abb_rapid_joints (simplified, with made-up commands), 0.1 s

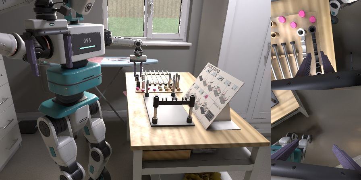R joints 139 70 -94 129 131 -111 66, 260 -280 365, 0 0 -100, 0 -100 0, 128. L joints 100 143 -104 114 80 -86 -83, 74 600 83, 0 0 -100, -82 -58 0, 34. Torso joints 388. Base. Camera 874 -697 553, -50 79 -36, 84 54 2
T_ROB_R: MoveAbsJ [138.9,69.9,-94.1,128.6,131.0,-110.7,65.9], v10, fine, tool0;
T_ROB_R: g_MoveTo 128.0;
T_ROB_L: MoveAbsJ [99.9,142.8,-104.0,113.7,79.7,-86.1,-82.5], v10, fine, tool0;
T_ROB_L: g_MoveTo 33.6;
Set_torso [387.6];
Set_base [0.0,0.0,0.0];

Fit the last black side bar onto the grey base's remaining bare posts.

T_ROB_R: MoveAbsJ [138.9,70.0,-94.1,128.7,130.9,-110.7,65.9], v10, fine, tool0;
T_ROB_L: MoveAbsJ [97.7,141.3,-110.6,111.8,78.4,-77.8,-81.8], v300, fine, tool0;
Set_base [-0.1,0.0,0.0];
